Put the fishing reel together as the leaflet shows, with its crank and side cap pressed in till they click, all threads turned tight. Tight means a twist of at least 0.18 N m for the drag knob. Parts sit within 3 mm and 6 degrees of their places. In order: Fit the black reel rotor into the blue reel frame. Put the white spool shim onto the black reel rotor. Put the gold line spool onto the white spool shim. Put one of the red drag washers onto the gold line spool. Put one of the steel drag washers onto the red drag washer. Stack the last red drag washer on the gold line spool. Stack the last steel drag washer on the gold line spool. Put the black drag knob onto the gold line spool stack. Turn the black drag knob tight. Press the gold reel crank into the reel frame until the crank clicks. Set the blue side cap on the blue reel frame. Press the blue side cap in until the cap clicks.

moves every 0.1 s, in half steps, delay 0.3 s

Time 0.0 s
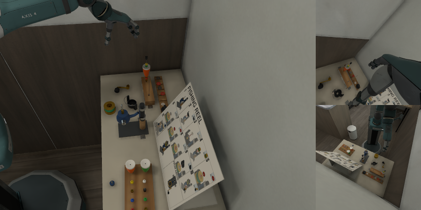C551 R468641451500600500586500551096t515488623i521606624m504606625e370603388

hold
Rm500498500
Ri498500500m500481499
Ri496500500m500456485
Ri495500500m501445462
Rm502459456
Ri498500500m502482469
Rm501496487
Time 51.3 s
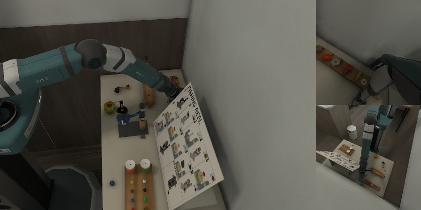C551 R536735452497597523599501512070t515489623i515604624m506543574e450626406

R500504500t500513487i501489487
R500504500498498500500t500512484i501490493
R500506500498496500500t501511488i501491498
R500504500498496498500t501511494i501495500
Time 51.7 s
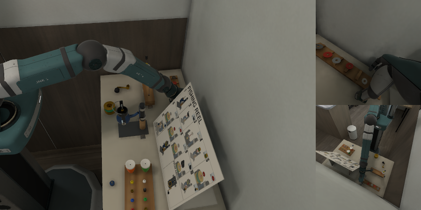C551 R536736452496598521599501514043t516504623i516581615m506543574e450627406

R500504500t501510498i501495500
R500504500498498500500t500503499
R500506500498496500500
R500506500498496500500t500499500
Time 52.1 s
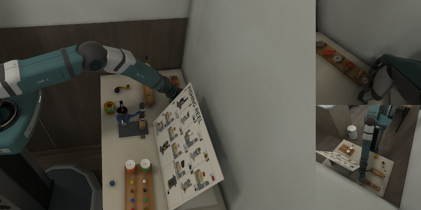C551 R536737452496598520599501516022t517519607i517569608m506543574e450628406

R500506498498498500500t501503500
R500506498498498500500t501504500
R500506500t500501499i500498499
R500506500t500502500i499500500
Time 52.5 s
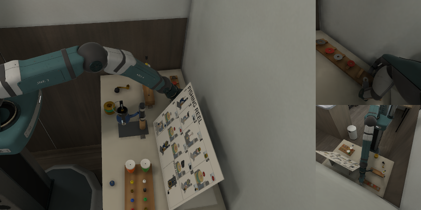C551 R536738452496598518598501518017t517523606i518567608m506543574e450629406

R500506500498498500500t500502499i500497499
R500506500t500501500i500501500
R500506500
R500506500
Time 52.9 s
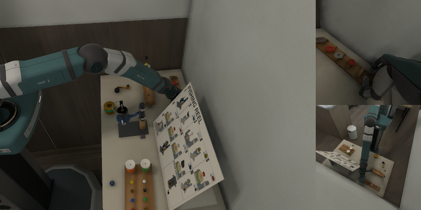C551 R536740452496598517598501519014t517526606i517566607m506543574e450631406

R500506500
R500506500
R500506500
hold
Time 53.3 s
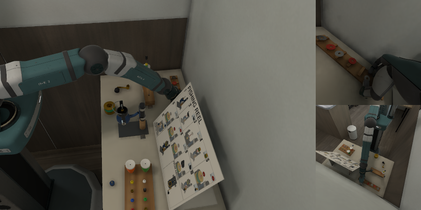C551 R536741452496599516598501520013t517527606i517567607m506543574e450632406

hold
R498504500500500500500t500505501i500496501
hold
Ri500496500
Ri500495500
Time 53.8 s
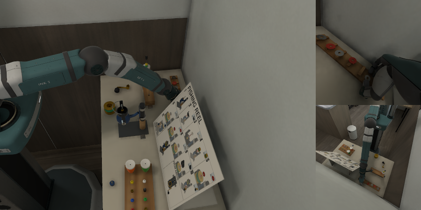C551 R536742452496599516598501520013t517527606i518566607m506543574e450633406

R500506498t500502500i500495500
Rt500498500i501495500
Rt500498500i500499500
Rt500502499i500498499m500500499
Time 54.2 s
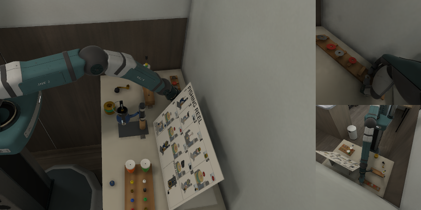C551 R536742452496599516598501520006t517531606i518562608m506543574e450633407

Rt500506498i500496498m500500497
Rt500507497i501495497
R498496500i501494497m500500497
R500482500t500507497i501492497m500500497
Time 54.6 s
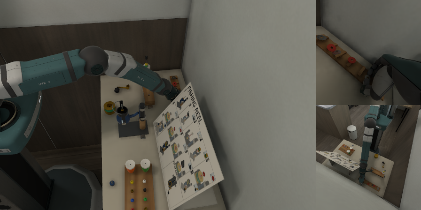C551 R537742452496599516598501520006t518531606i518559608m506543574e450633406

R494458496m500500497
R480432488t500505497m500500497
R460420480t500503498i501495497m500500497
R440420471t500504498i501494497m500500497
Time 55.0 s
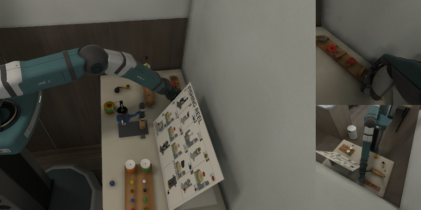C551 R536740452496599516598501520005t518532606i518560608m507543570e450631406

R426424463t500505497m500500497
R418428457500502502500t500506497i501493496
R414434455m500501498
R412440455t501507496i502492495
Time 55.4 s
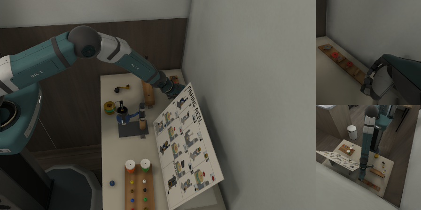C551 R528724448496599516598500520005t518532607i518560608m507543566e446610404

R410444455m500501499
R408446453500502502500t500507496m500501499
R408446451i501492496
R408448451
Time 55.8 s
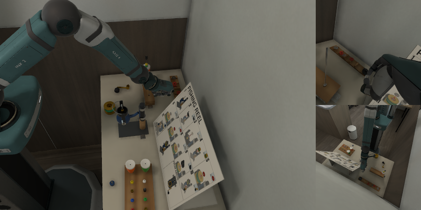C551 R510710438497599517598500519005t518532607i518560608m507544563e436588399

R408450451498502502500
R406454449
R412462449500504502500
R424472453500504502500
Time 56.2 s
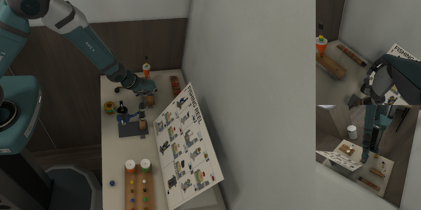C551 R492699429497599517598500517005t518532607i518559608m507545563e422571392

R444488461500504502500
R468504470500504502500
R490518480t500506497i501493497
R504528488498502500500t500503498i501495498
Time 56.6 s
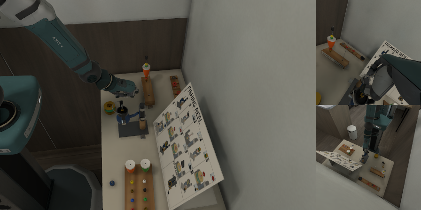C551 R471690417497599517599500515005t518532607i518560608m507545562e406561385

R510524494500502500500i501496498m500500501
Rm500499502
hold
hold
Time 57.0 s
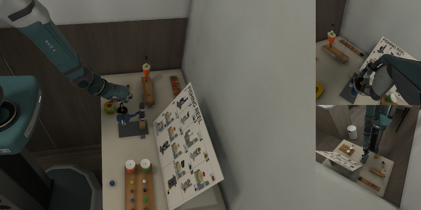C551 R467693412497599517599500512005t518532607i518560609m507545562e407561384

hold
R502504500
R502508498
R502508498
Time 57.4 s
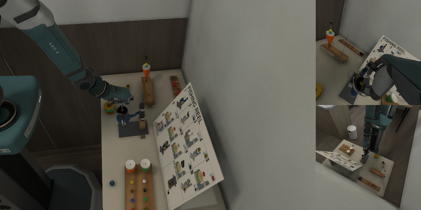C551 R468694412498599517599500512005t518532607i518560609m507544564e408562384

R502506498
R502504500
R502504500
R500506500
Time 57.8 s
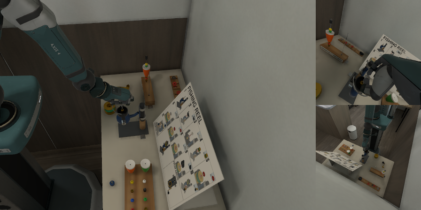C551 R468695411498599517599500512005t518532607i518560609m507544564e410562385

R500506500
R500504500
hold
hold
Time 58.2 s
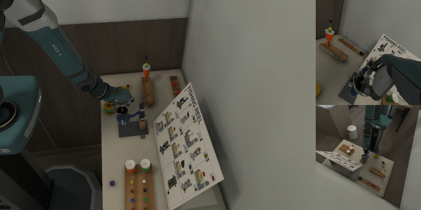C551 R469696411498599517599500511005t518532607i518560608m507544564e411563385

R500502500t499501499i500498499
Rt501500500i500499500
R500500500t500498500i500502500
R500492500t500495500i500505500
R498472502t499491501i499511499m500500502
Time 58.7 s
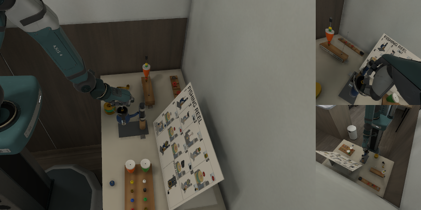C551 R468697411498599517599500512005t518532607i518560608m507544564e412563385

R494458506500498500500t499494500i499508499m500499506
R484468520500494500500m500499507
R472492536500488500500m500500506
R461524556500482500500m500500504
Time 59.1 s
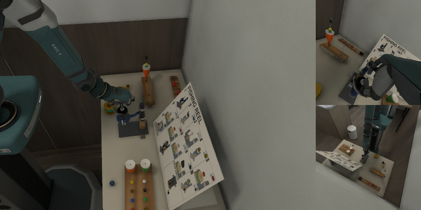C551 R469696412498599517599500512010t518529607i518563608m507544564e409562384

R449550571500476500500
R443568579500474500500
R443580579502474500500m500500501
R451588568502478500500
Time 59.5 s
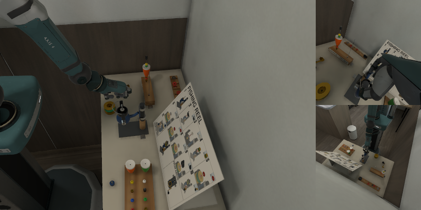C551 R464691417497599517598500518018t517524607i517569608m507543572e405561386

R463588554502484500500
R476572534502490500500
R488550516
R494524504
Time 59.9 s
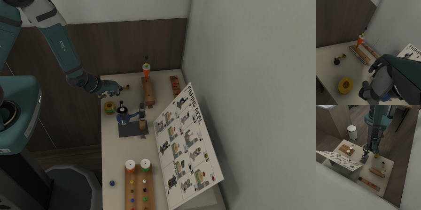C551 R452709434494599515592500538018t517524607i517569608m507543574e416571402

R498506502500500500500
hold
R500500500
hold
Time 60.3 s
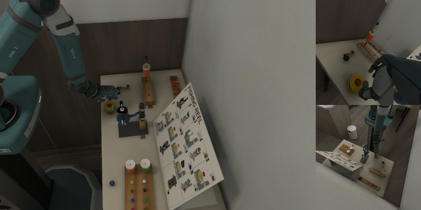C551 R448721439493598516591500542018t517524607i517569608m507543574e423581411

Rt500498504i499504506
Rt500489513i497515515
Rt500476517i498527516
Rt499469511i500529508
hold
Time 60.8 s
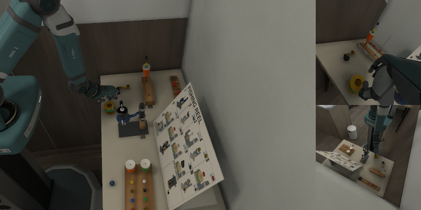C551 R448721439493598516591500542019t517523608i517571609m507543574e423582411

Rt498488499i500509499
Rt499494499i500503500
hold
hold
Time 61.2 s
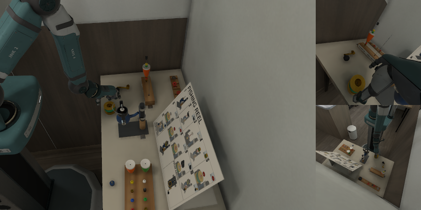C551 R448721439493598516591500542065t517493624i515603624m507543574e423582411

R500510502t500510501i500495501
R498524504500498500500t500512501i500487501
R498538506t500515501i500488501
R498546506500498500500t500506500i500491499
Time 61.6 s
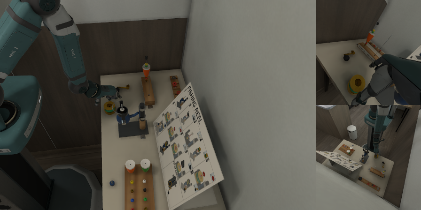C551 R448721439493598516591500542071t515487623i515604624m507543574e423582411

R498542506t500506500i500498499
R498530504t500503500
R498514502t500508500i500495500m500500499
Rt500501500i500499500m500501500
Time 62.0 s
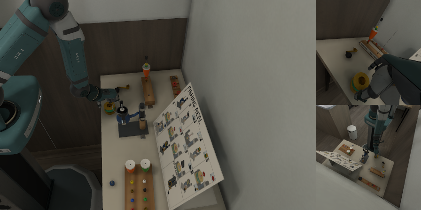C551 R448728440492598515590500543050t516502624i515590626m507543574e427589415

hold
Rm500500501
Rt500505500i500494500
Rt500505500i500494500
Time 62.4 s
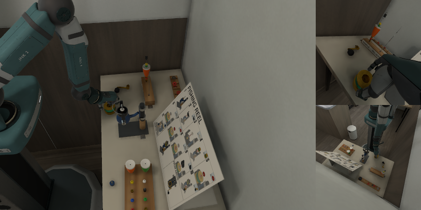C551 R448732441492598516590500544044t516506624i515588625m507544574e429593417

Ri500494500
Rt500504500i500495500
Rt500504500i500495500
Ri500495500
Rt500499500i500499500
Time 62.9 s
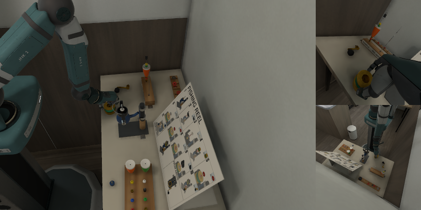C551 R448732441492598516590500544038t516510624i515582625m507543575e429593417

Rt500509499i501491499m500500498
Rt501519497i502481497m500500497
Rt501527495i502474494m500500497
R500498500m500500497
R500482500t502528495i503473494m500500497
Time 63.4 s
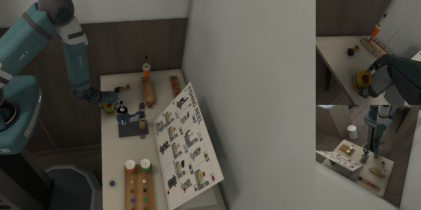C551 R448732441492598516590500544033t516513624i515578625m507543574e429593417

R502462498m500500497
R504436496500502498500t502528494m500500497
R512414492502504498500
R522398484504510498500m500500497
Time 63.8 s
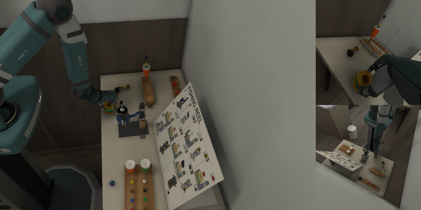C551 R448730441492598516590500544031t515514624i515577625m507544570e428591417

R530390476506514500500
R538390468504518500500i502473493m500500497
R544394458502520500500
R543404444500520502500
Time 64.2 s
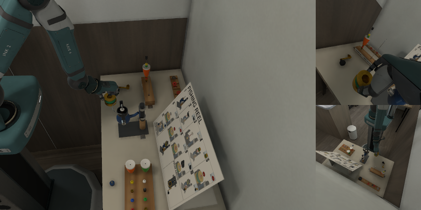C551 R451710438495598518592498539031t515515624i516577626m507544566e419576407

R545414432498520504500m500501498
R543430422496520504500
R539446420494520502500
R531472432496516500500
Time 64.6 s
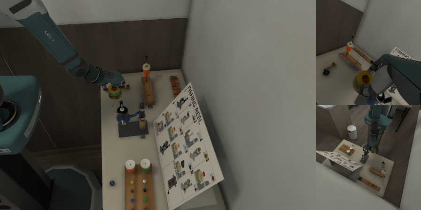C551 R460688428496598520597498525031t515515624i514577625m507544564e403560389

R522496450496510500500
R512518472
R506526486
R502518494
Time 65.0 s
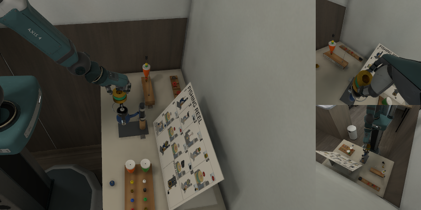C551 R467679413498598518599500512031t515515624i514577625m507545562e393555380

R500506498500500498500
hold
hold
R502514500
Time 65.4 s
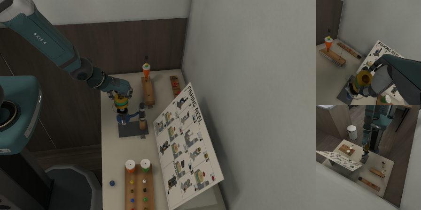C551 R468682411498599517599500511031t515515624i514577625m507545562e397557380

R502526502
R502526502
R500520500
R500518500
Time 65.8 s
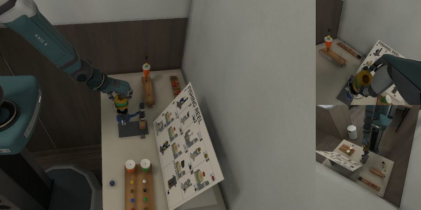C551 R468684411499599517599500511031t515515624i514577625m507545562e398557380

R500520500
R502526500
R500526500
R500516500
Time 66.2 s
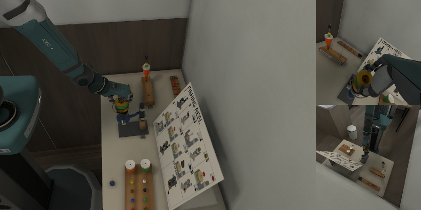C551 R469689411498598517599500511032t516514624i514577625m507545562e404559382

hold
hold
Rt500527494
Rt500523496i504478495
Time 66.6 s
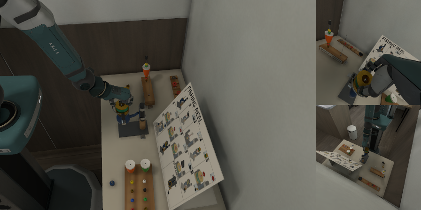C551 R469694411498598517599500511032t515514624i514577625m507545562e408562384

Rt500522497i503481497m500500501
Rt500507501i501497501m500500504
Rt501490502i500514502m500499506
R502500500t501476499i500526499m500501507
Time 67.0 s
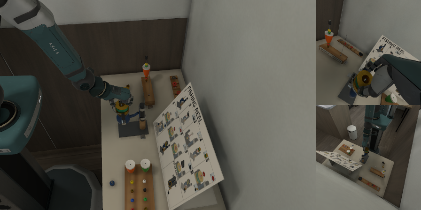C551 R469694411498598517599500511032t514514624i515577625m507545562e409562384

Rt501479498i500524497m500500506
Rt501486497i500514496m500500506
Rt500492498
hold
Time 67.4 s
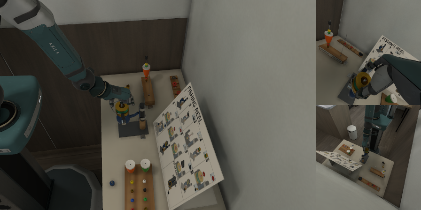C551 R469694411498598517599500511057t515499626i515597626m507545569e409562384

hold
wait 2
R500484498t500506501i500495500
R500466498t500512501i500489500
R506454502t500514501
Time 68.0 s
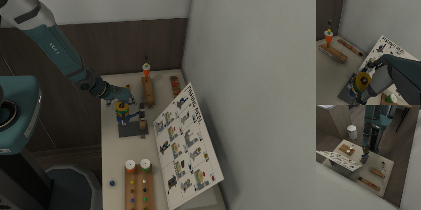C551 R469694411498598517599500511070t515487623i515601625m507544574e409562384

R518452508t500512497i500495498
R538468522502500502500t500511491i500492488
R558490537t501513483i501489482
R576514551504500500500t501510486i501490485
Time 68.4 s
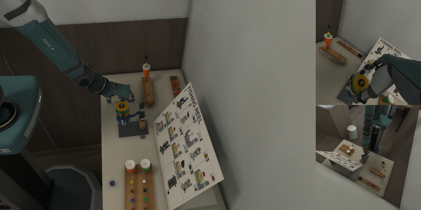C551 R469688411499599517599499511054t515498624i515590626m507544574e403559382

R589530561504500500500t501511490i501491492
R591542563504500500500t499503499i499500500
R589550563504500500500t500507498i501494498m500499498
R587554563504500500500t501504499i501495499m500499500
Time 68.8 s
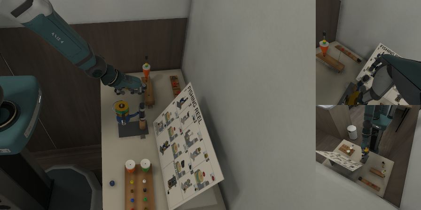C551 R481685419498598519599500511032t516514610i516578610m507544574e407561385

R585558561504500498500t501503499i501495499
R585560561506500498500t500501500
R583562561t500501500
R581564561504500500500
